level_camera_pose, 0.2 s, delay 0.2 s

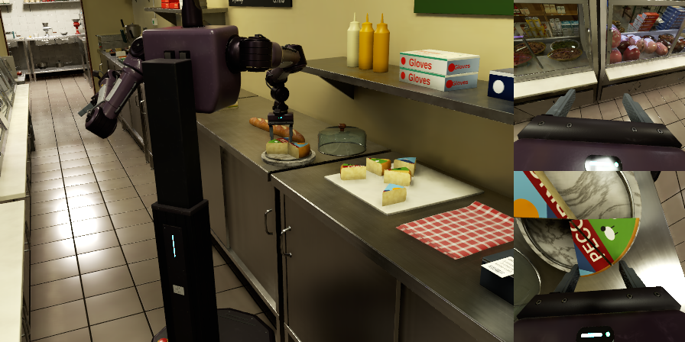R 81 628 2229, 0 100 0, -100 0 9, 72. L -743 437 2134, -82 57 -5, -6 0 100, 89. Base. Camera 688, -2 33 94, 100 5 0
R520657807500600500400500509072 L314609783418557495494500600089 B500500500

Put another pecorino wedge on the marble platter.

R526645800497600502400497494076
